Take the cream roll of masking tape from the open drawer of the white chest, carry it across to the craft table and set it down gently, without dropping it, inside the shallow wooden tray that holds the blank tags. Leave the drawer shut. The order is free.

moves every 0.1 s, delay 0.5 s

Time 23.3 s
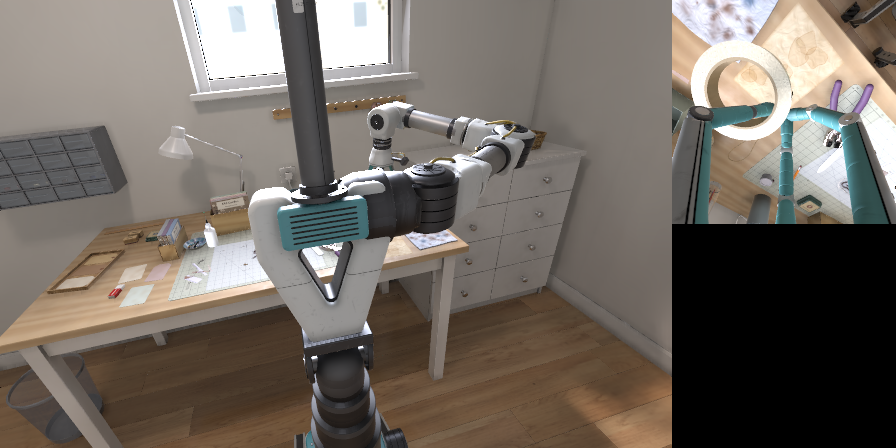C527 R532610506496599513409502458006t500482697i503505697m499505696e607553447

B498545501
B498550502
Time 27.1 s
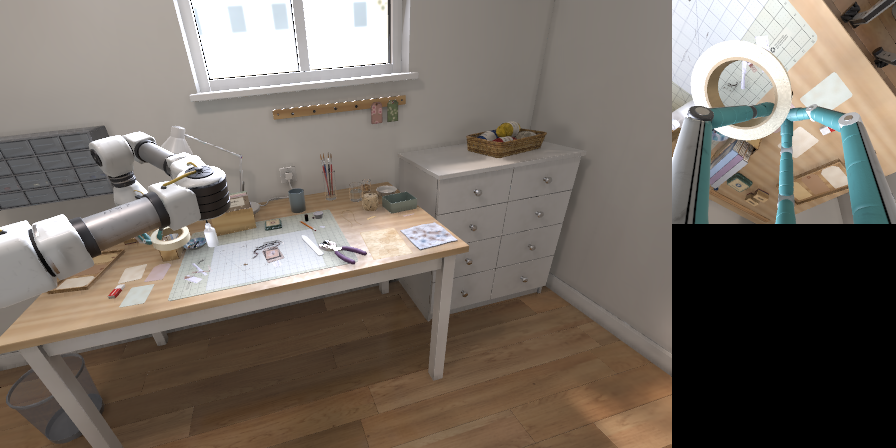C527 R346609462496599513411502454006t500482697i503505697m499505696e423553407

R439511512500488497500
R440511512500489498500
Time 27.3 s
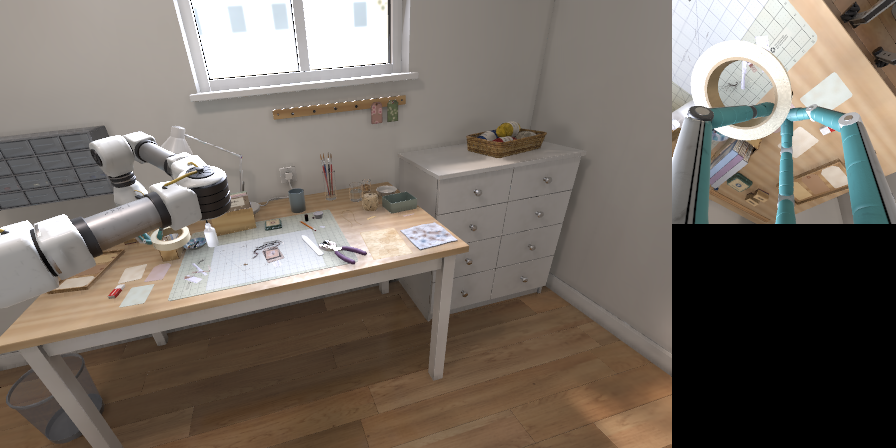C527 R346609462496599513411502454006t500482697i503505697m499505696e422553408

R440511512499488498500
R439511512499488498500e447501526
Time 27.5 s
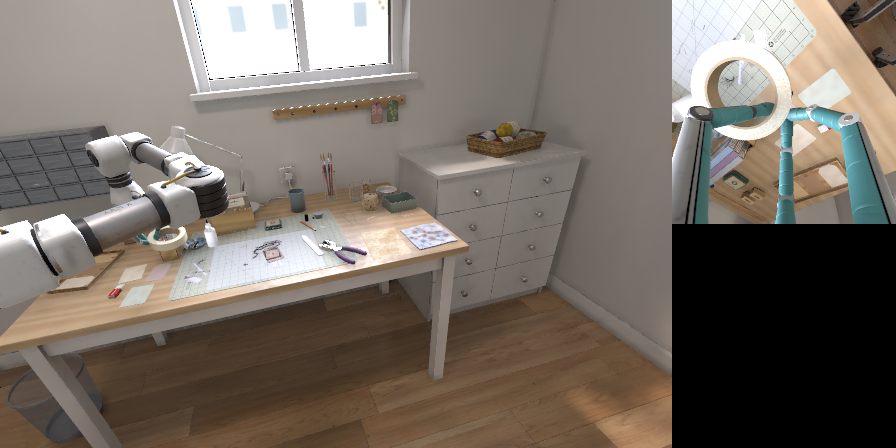C527 R338611464496599512414503450006t500482697i503505697m499505696e415554414

R439511512499488498500
R439511512500489498500
